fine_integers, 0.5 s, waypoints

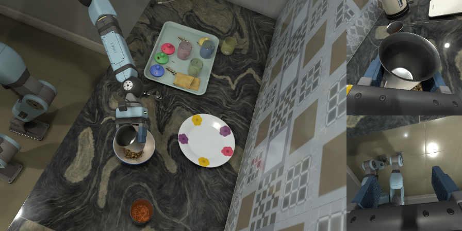R 492 -326 346, 0 0 -100, 0 -100 0, 94. L 792 -88 151, 38 -86 -35, -87 -20 -46, 65. Camera 919 -474 1046, -3 51 -86, 93 33 16
49174,-32576,34563,-31397,33,0,9400,79163,-8792,15080,15575,-17153,15285,6465

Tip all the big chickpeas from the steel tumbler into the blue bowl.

49172,-32572,34583,-31401,37,-8,9400,70153,-17071,13469,14965,-15073,13026,5501
